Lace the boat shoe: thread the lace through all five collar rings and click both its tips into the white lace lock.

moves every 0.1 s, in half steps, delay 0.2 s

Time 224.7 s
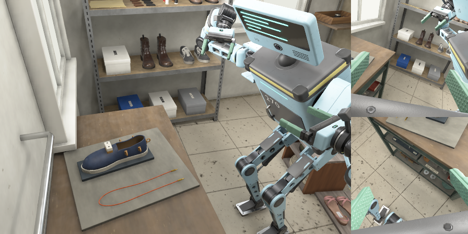C534 R548616546474573437408501539110e548628636 L591611420448507585585496553110e658673387

hold
R500496500 L500496500
R500486500e494492494 L501486502e508482497
R503472501e493482492 L503472501e514466498
R503460501e490472489 L503462501e514454498
R500452500501500502500e486466484 L500452500e509448495
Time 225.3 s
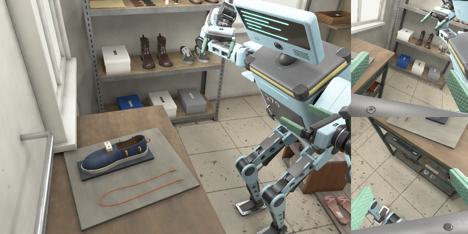C534 R548614546474573437408501539110e547627635 L592608420448507585585496553110e659672387

R499450498e486462484 L500448500e507446496
R500454500500500500500e494460489 L500452500501500502500e508450497
R500456500e498462494 L500458500e506454500
R500458500e501462497 L500460500e504456501
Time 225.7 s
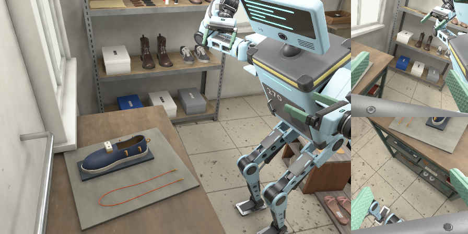C534 R548603546473573437408500539110e545619632 L592597420448507585585496553110e661660385

R500458500e501462497 L500458500e504454501
R500460500e502462499 L500458500e504454501
R502460499e504462499 L500460500498500501500e504456501
R502458499e501460497 L500458500e504454501
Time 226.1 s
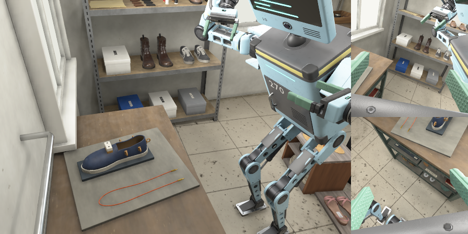C534 R548594546473573437408500539110e544611631 L592588420448507585585496552110e662650385

R500456500e504460499 L502456499e505454503
R500456500e507460502 L500458500e508454504
R500458500e507460502 L498460501e508454504
R498464501e510462505 L498464501e508456506
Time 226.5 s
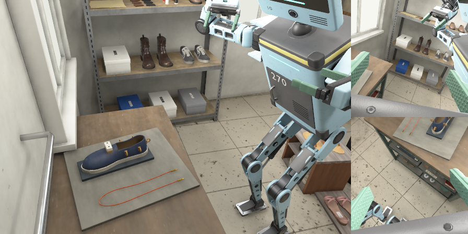C534 R548584546474573437408500539110e545602630 L592578420448507585585497553110e663640386

R497476499e516468511 L497474499502500499500e511464509
R497488499 L497490499501500497500e511478507
R497500499 L497500499e505492503
L499502498e501500497
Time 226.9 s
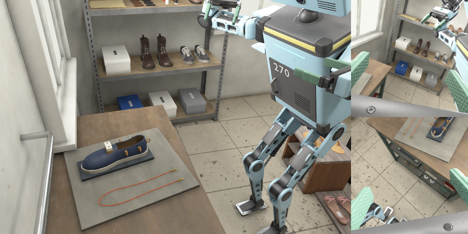C534 R548578546473573437408500539110e547594632 L592572420448507585585496552110e665630387

R500498500500500500500
hold
hold
B503499500
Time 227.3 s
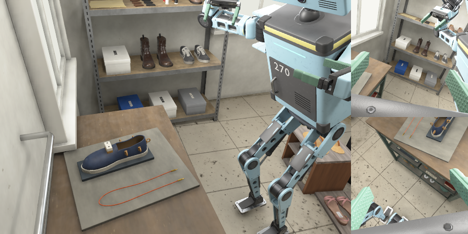C534 R547578546474573437408501539110e548593632 L591573420448507585585496553110e666630387

B511497501
B523495503
B535492504
B545489505
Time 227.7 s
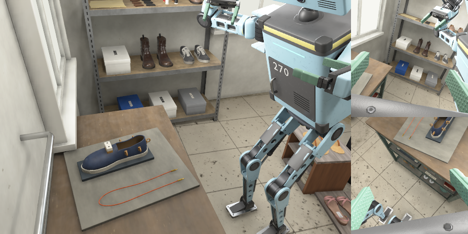C534 R545578545474573437408500539110e546593632 L590572419448507585585496553110e664630387

B553488505
B558487506
B561486507
B562485507
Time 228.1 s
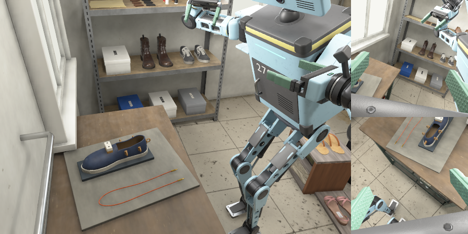C534 R524578540475573437407500538110e526593626 L570572414446507584584496554110e647630383

B561486506
B557487506
B550488506
B540490505
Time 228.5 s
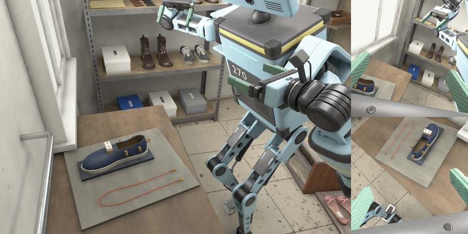C534 R495578531476573436407501536110e496593618 L544572407445507583583496556110e623630378

B530493503
B519496502
B508498501
hold
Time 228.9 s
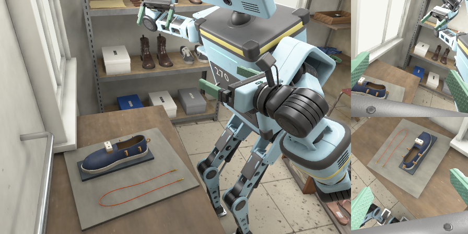C534 R478578526477573436406501534110e476593612 L529572402444507582582496557110e606630374

hold
hold
hold
hold
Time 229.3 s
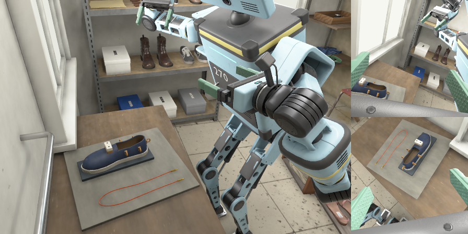C534 R479578526477573436406500534110e474593612 L529572402444507582582496557110e605630373

hold
hold
R506500494497496491460 L495496504509502497460
R515500482493492479460 L488494508520502491460
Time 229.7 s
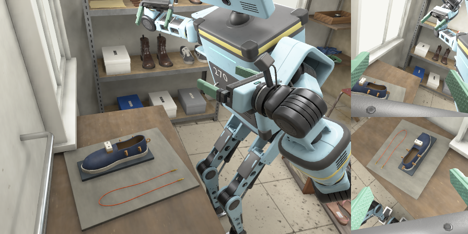C534 R478578526477573436406501534110e474593612 L529572402443507582582496557110e605630373

R527500466486488463460 L477488514536504482460
R539500453480482446460 L470482518553506474460
R543496446476478432460 L465482520566508470460
R544492443474478427460 L459484518571508466469
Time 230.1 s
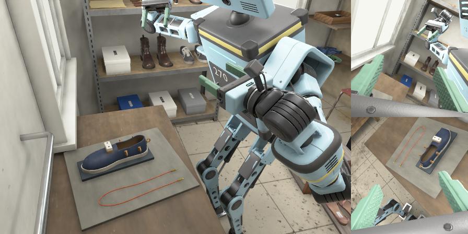C534 R483578520497570429406523526073e473596610 L525570404446496584582476552064e603631374

R543488444473480425500 L458488512572506462500
R537484446475482424500 L458494506571506460500
R529480448479484423500 L458502501568506458500
R521478449482488422500 L456510495568506457500
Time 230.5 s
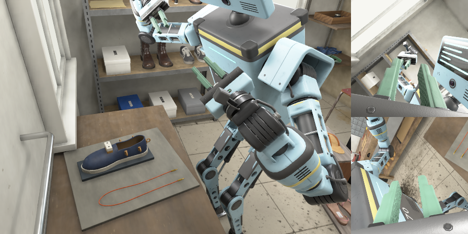C534 R492576508542543420431573503026e470608604 L516567408444467576571434523026e602637377

R511476450484490421500 L455518492568504457500
R501476453488492420500 L454526490567502455500
R492482450492496418500 L456536487567500453500
R486488446496498417500 L458544487565500453500
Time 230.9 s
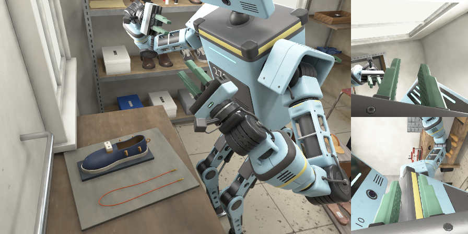C534 R495571496562500422485598487026e470624594 L506571407433452557545413480026e606640380

R479496442500498418500 L458552487564498451500
R471502438505498418500 L459562484563494450500
R465514432509500419500 L465572482563492448500
R462524428513502420500 L469580483560490446500
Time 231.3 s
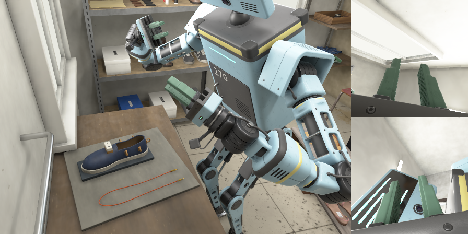C534 R491570484551461423545588485026e474638586 L497581404416458533514423438026e613636378

R461538427518504420500 L476586485558486445500
R462550424522506421500 L482592485555482444500
R466564423529508423500 L491600486552476441500
R472578421534508425500 L501604485548472440500
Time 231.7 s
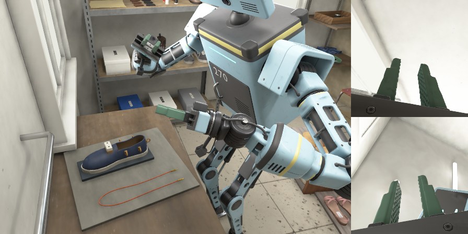C534 R483577468520447418588547491026e477645579 L491600400402486510497457410026e617625373

R477592423539508428500 L511606484543470439500
R482600426543510431500e463456464 L522608484541466438500
R491606434548512436500 L534606487536462437500
R500612443553514438500 L542606486530460437500
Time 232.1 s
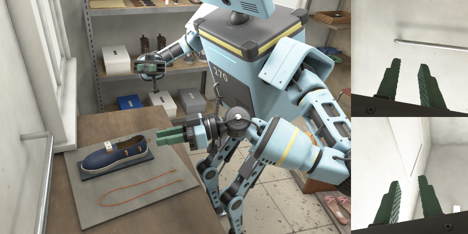C534 R477595451489467406599494491026e473641575 L493622396405530490508491401026e614619370

R510618454559516443500 L546608487526460439500
R520620464562516446500e481468428 L547610489522462444500
R527618474565516449500e486468420 L537604492514472460500
R530614482567516453500e495472413 L522594495509482476500
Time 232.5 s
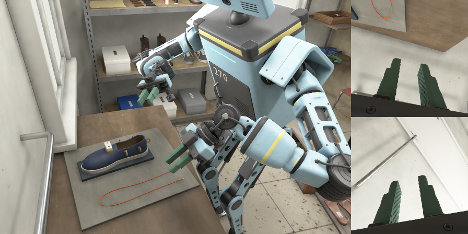C534 R478620439473514405585457470026e467634563 L502646394434571477536503407026e605624371

R535608491570516458500 L509588497504492488500
R537598503574514463500 L502580499
R542590513575514467500 L502560499
R544586519576514469500 L500538500
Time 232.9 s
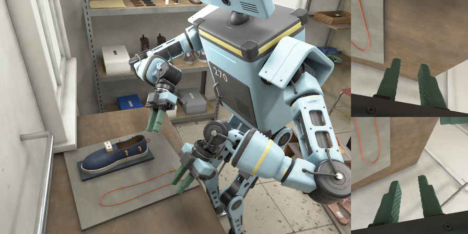C534 R485644436477567429563455437026e465628544 L506666393449582474547501412026e603631374

R545588523575512471500e536490412 L500516500
R542592526572510474500 L501504502
R532590521553508482500
R521586512532506489500
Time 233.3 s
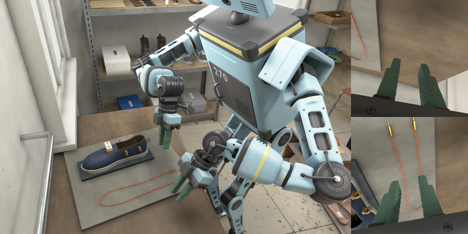C534 R495663440492597478548484414026e471625525 L506673393449582474547501412026e604634376

R508584506515502495500
R501580502
R499562498499500498500
R499540498
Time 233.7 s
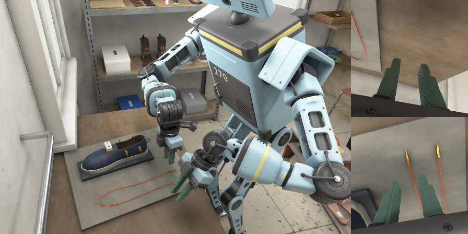C534 R499682443500600500545501410026e479630517 L507673393449582474547501412026e604634376

R500518500
hold
hold
L500500500500498500500
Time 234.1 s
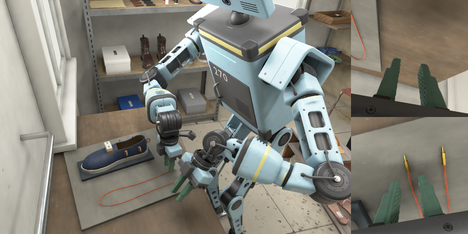C534 R499690443500600500545500410026e481635517 L507673393449582474547501412026e604634376

hold
hold
R502508499e499496498
R504518501
R504524501
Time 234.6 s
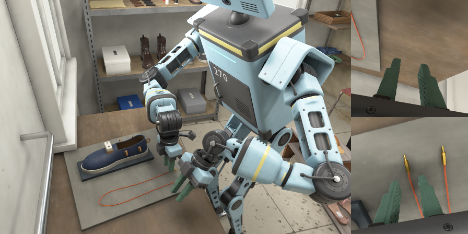C534 R499690443500600500545500410026e481635518 L507673393449582474547501412026e604635376

R504526501 L500502500
R503520501
R502516499
hold
